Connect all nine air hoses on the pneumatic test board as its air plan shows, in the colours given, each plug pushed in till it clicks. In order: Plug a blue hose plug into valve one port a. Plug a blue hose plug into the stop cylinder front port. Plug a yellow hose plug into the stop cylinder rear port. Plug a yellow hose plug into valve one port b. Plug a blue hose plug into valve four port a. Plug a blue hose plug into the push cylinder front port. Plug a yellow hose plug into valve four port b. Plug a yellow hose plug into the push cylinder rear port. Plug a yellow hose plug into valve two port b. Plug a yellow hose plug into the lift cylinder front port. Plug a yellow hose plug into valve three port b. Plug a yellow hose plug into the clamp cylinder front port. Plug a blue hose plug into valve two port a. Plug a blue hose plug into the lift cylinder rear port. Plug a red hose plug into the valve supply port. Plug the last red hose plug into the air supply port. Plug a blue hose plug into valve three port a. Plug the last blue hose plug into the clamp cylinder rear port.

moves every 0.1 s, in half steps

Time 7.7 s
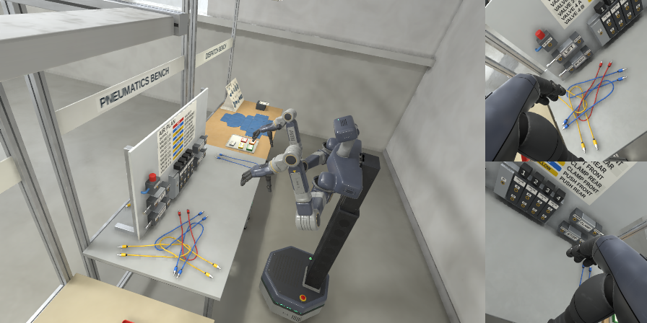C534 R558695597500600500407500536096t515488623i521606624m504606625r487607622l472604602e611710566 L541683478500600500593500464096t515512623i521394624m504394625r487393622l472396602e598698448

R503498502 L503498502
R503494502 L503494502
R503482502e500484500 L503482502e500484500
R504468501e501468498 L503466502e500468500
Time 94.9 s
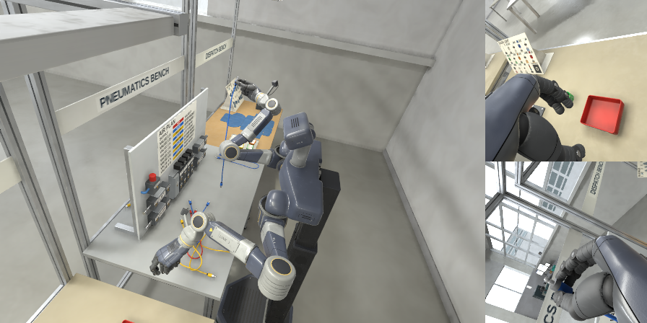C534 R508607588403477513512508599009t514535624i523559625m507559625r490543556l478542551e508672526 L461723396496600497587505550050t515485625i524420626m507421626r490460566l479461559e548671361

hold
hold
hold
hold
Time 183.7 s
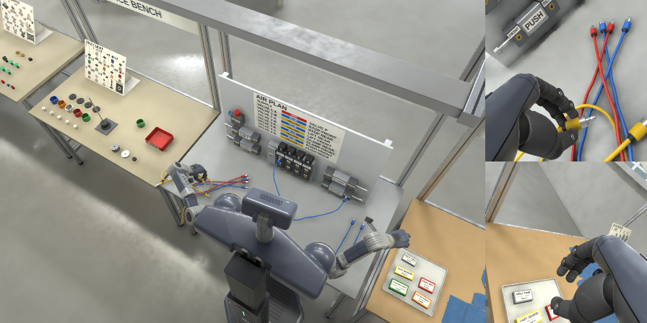C557 R647900397526596510592472528027t515526625i524568626m506568625r490540566l478539560e579928376 L411962520510599492424502435008t514464624i525441626m505442625r490457556l478458550e416915441

hold
hold
hold
hold
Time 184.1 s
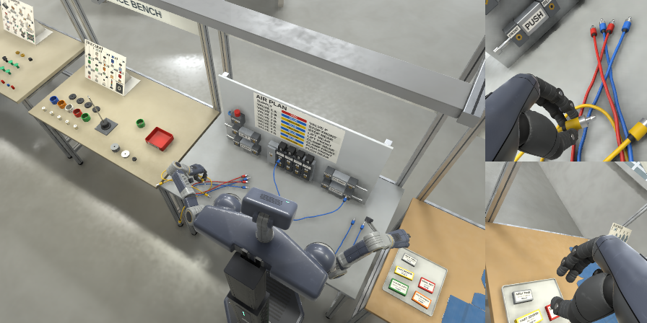C557 R647900397526596510592472528027t515526625i524568626m506568625r490540566l478539560e579928376 L411962520510599492424502435008t514464624i525441626m505442625r490457556l478458550e416915441

hold
hold
hold
hold
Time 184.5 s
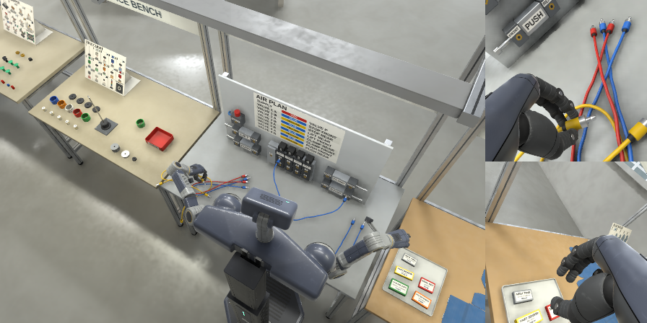C557 R647900397526596510592472528027t515526625i524568626m506568625r490540566l478539560e579928376 L411962520510599492424502435008t514464624i525441626m505442625r490457556l478458550e416915441

hold
hold
hold
hold
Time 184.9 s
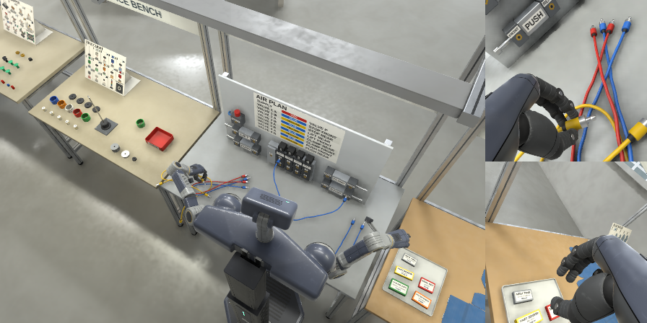C557 R647900397526596510592472528027t515526625i524568626m506568625r490540566l478539560e579928376 L411962520510599492424502435008t514464624i525441626m505442625r490457556l478458550e416915441

hold
hold
hold
hold
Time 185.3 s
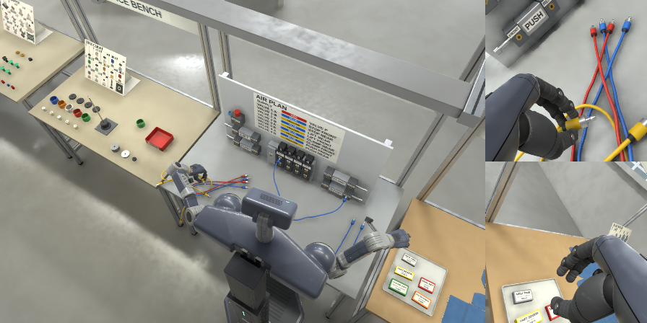C557 R647900397526596510592472528027t515526625i524568626m506568625r490540566l478539560e579928376 L411962520510599492424502435008t514464624i525441626m505442625r490457556l478458550e416915441

hold
L515466490497494489500
L527434483493486479500e496504484
L533420478492482475500
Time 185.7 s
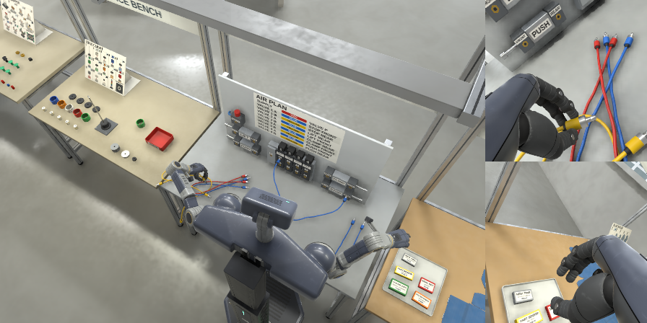C557 R647900398526596510592472528027t515526625i524568626m506568625r490540566l478539560e579928376 L414955519517598491427506431008t514464624i525441626m505442625r490457556l478458550e415915440

L538418475493482471500
L539418477494484469500
L537420477493484471500
L535420476495486472500
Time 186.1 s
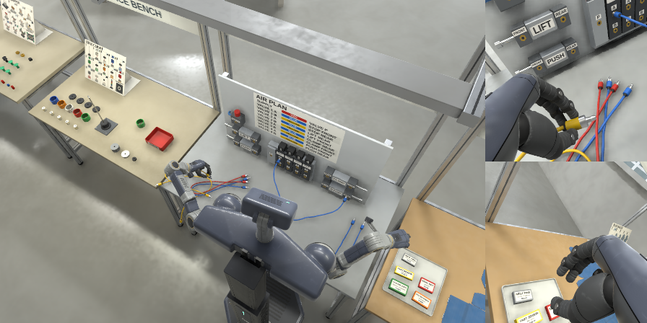C557 R647900397526596510592472528027t515526625i524568626m506568625r490540566l478539560e579928376 L422939515537593490438516423008t514464624i525441626m505442625r490457556l478458550e417918436

L535422476498486470500e510512486
L535420476498486470500e510512486
L535418476499488473500e511512489
L535414478499490475500e510508494
